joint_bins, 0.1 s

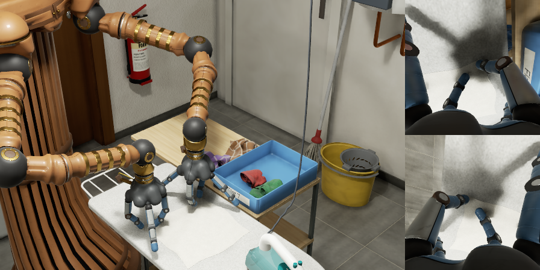R joints 62 79 -111 119 70 -78 27, 552 -281 900, 0 0 -100, 83 56 0, 27, tips 0 -24 179, 144 0 160, 0 23 179, -145 0 159. L joints 10 79 -104 84 81 -75 -14, 655 -99 900, 0 0 -100, 0 100 0, 28, tips 0 24 179, 145 0 159, 0 -24 179, -146 0 158. Torso joints 412. Base. Camera 1269 -1575 2124, -32 80 -52, 93 36 -2

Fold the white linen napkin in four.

128 127 128 127 127 128 128 36 128 128 128 128 128 128 128 128 128 128 128 128 128 128 128 127 128 128 128 37 128 128 128 128 128 128 128 128 128 128 128 128 128 128 128 128
